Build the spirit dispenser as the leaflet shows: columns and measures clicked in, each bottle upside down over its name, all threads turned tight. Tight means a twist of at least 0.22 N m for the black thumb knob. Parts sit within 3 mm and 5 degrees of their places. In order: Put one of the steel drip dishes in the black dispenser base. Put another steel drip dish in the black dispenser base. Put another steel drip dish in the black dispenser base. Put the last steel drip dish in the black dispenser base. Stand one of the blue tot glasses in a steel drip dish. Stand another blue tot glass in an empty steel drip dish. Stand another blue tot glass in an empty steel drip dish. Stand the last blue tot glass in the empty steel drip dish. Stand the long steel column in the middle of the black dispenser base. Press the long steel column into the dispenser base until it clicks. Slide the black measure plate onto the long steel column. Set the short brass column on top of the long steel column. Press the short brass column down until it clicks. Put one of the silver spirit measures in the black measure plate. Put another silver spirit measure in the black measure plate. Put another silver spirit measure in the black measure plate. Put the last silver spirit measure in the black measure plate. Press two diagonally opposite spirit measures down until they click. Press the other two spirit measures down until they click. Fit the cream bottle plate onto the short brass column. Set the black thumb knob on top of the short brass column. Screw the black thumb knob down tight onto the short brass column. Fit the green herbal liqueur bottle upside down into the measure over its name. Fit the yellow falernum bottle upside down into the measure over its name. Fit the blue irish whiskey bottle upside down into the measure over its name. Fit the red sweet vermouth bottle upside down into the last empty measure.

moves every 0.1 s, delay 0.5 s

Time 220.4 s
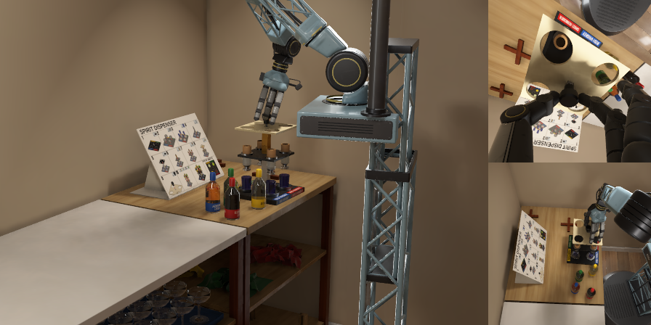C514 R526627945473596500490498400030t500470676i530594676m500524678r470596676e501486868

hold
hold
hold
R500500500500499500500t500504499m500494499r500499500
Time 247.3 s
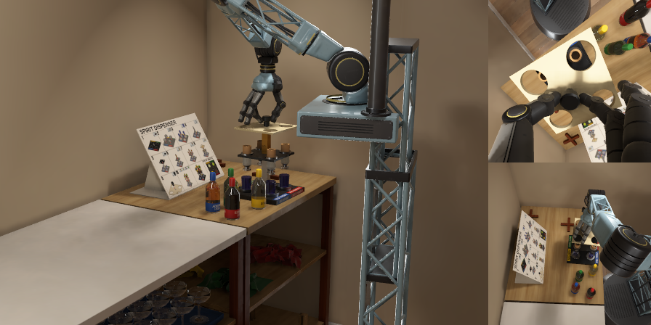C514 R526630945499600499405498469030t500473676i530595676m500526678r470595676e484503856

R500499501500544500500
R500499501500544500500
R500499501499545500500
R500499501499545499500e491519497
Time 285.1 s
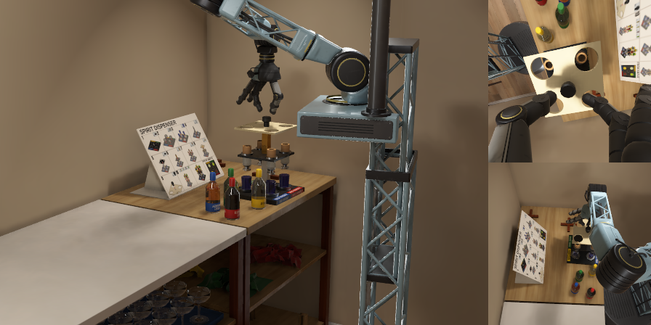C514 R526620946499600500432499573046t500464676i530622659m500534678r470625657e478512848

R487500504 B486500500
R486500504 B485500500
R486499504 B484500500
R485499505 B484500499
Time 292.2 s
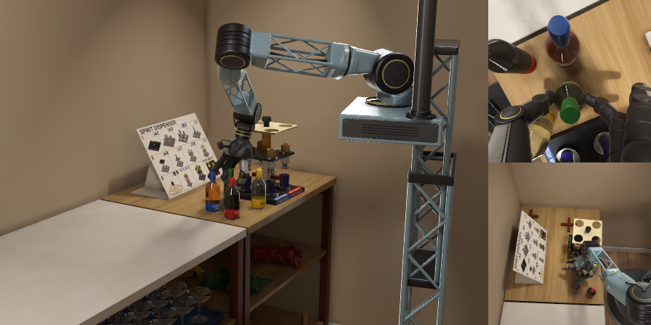C514 R493685902478597487447500585048t500463676i530613667m500534678r470614665e496549820

R491492505505472503500r500492504
R484486509506463504500
R477481514507457505500
R473480516507455505500r500497501e500501504
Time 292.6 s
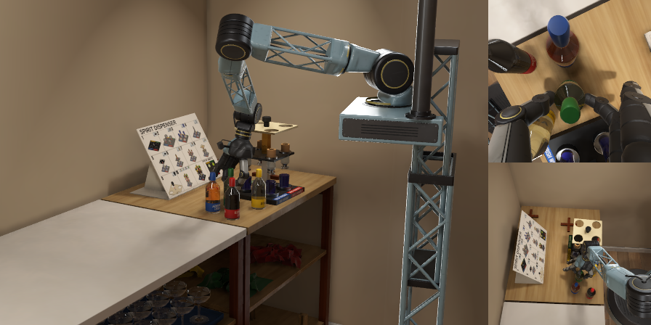C514 R493685902478597487447499585047t500463676i530603674m500534678r470605671e498543825

R473481516507454506500e499504504
R475484514507454506500
R477485513506455507500
R478486513506455507500
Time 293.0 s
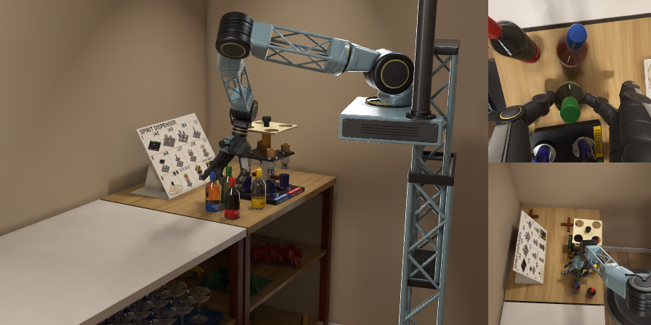C514 R489682904479597485421492560047t500463676i530602674m500534678r470597675e498543825

R478485514506455507500e500500510
R478485513506455507500e500501510
R478486512505455508500e500501512
R479487512504455508500
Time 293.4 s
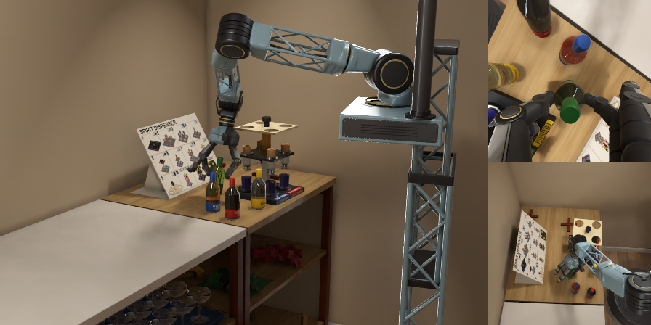C514 R477674911483597483402481489047t500463676i530602674m500534678r470594676e497544828

R481491512504455508500
R483495510504455509500
R486500508504455509500
R489505507504455509500e499508513
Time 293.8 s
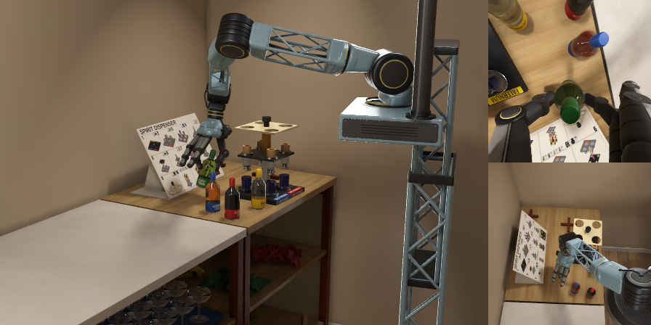C514 R469669916485597481426476436047t500463676i530602674m500534678r470594676e497544831

R491510505503456509500
R494515504503456510500
R496519503503457510500
R499523501503458510500
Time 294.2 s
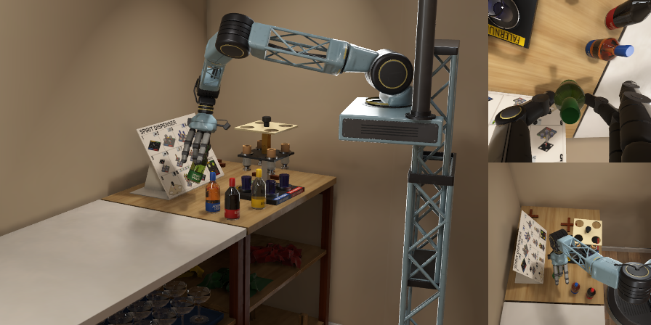C514 R461665920487597478484476404047t500463676i530602674m500534678r470594676e497544838

R499524500502459509500
R500523500502461509500
R501519501501469507500
R501514500501478505500
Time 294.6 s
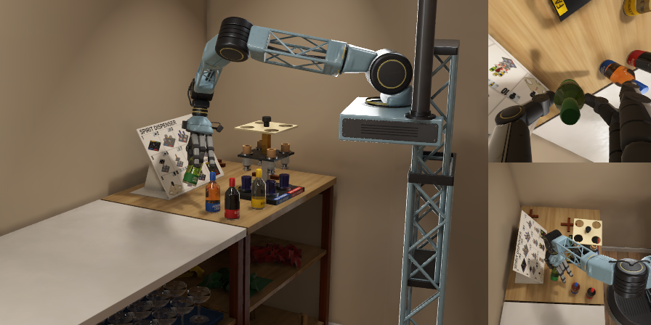C514 R457670923490597476548484414047t500463676i530602674m500534678r470594676e497548843

R500508502505488502500
R502505506513496499500e495508473
R503506510522500495500
R503510513530500493500
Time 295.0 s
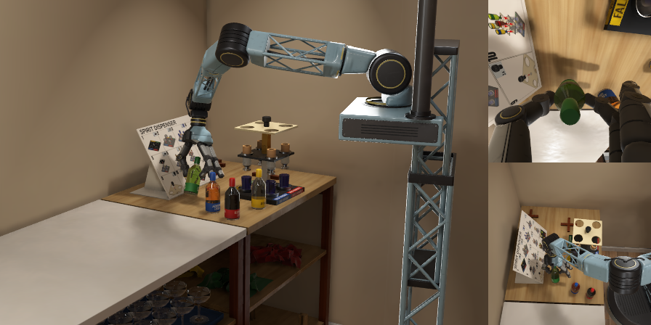C514 R457680923492596474590496456047t500463676i530602674m500534678r470594676e497553849

R503514514534500492500
R503517513535501492500
R502519510534501492500e506550437
R501519507532501493500e509546449
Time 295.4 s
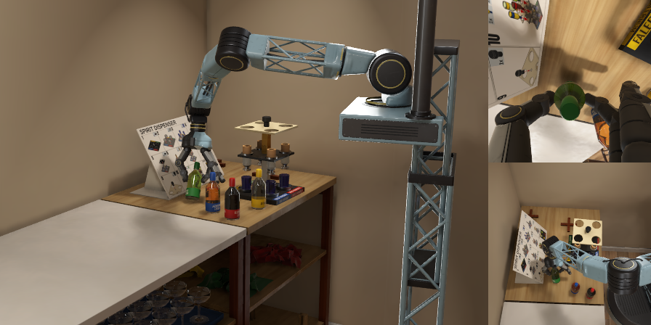C514 R457685925495599484597501477047t500463676i530602674m500534678r470594676e495558841

R500518506528500494500e512552458
R500517504524500495500e516562462
R500514502520500496500e517559470
R500510501514500498500
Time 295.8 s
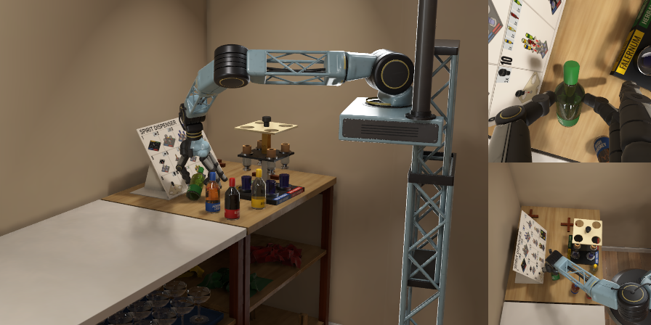C514 R459689932505597523597501477047t500463676i530602674m500534678r470594676e495570820

R500505501509500499500
hold
hold
hold
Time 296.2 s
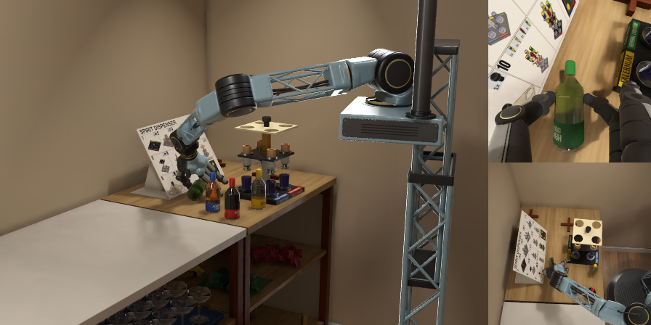C514 R460697935515578561597500476047t500463676i530602674m500534678r470594676e500596801

Rt500509498i500504498m500487497r500499501
Rt500501500i500501500m500498500r500499500
Rt500499500m500501500r500499500
Rr500499500
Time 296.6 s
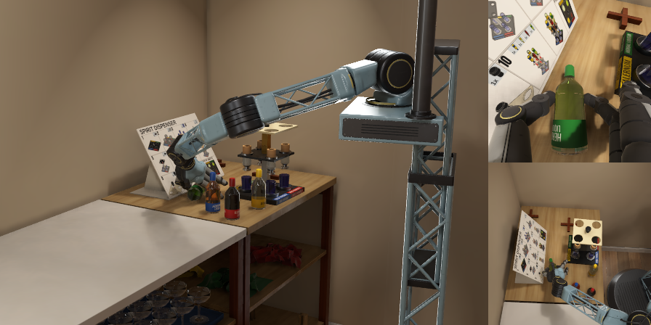C514 R459698935517571568597499477047t500463676i530602674m500534678r470596675e503603798

Rt500499500r500499500
R501502500501499501500t500499500m500501500r500500501
R500502492t500496500i500505497m500504500r500503499
R498502482501499502500t500491500i500513491m500508500r500510495
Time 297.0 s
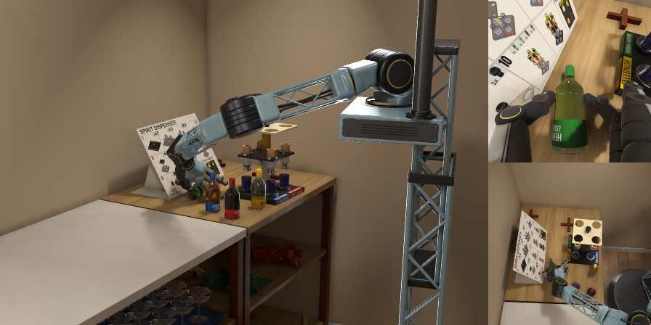C514 R459698935517571568597499477049t500463676i530603673m500535678r470596675e503603798

R495501473t500491500i500517488m500507500r500516491
R494501471501499502500t500495500i500513491m500504500r500524483
R495500477t500499500r500522483
R498500484500500500500i500512490r500513490
